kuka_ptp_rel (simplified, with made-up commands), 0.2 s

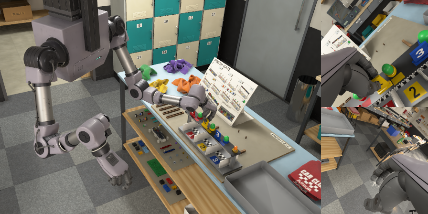R joints 9 18 125 16 -96 10, 481 -331 324, 0 0 -100, 100 0 0, 43, tips 15 18 124, 23 76 125, 5 76 125, -11 40 65, -27 38 59. L joints 21 2 79 -30 -85 53, 540 371 190, -12 1 -99, -54 -84 6, 0, tips 15 -40 124, 21 -54 125, 5 -54 125, -12 -42 56, -28 -39 51. Torso joints 783. Base. Camera 979 -952 1203, -40 72 -57, 86 51 4

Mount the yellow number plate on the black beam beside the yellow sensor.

R: GRIP(42.3)
L: PTP_REL {A1 -2.97, A2 -0.75, A3 2.41, A4 -2.64, A5 3.96, A6 2.31}
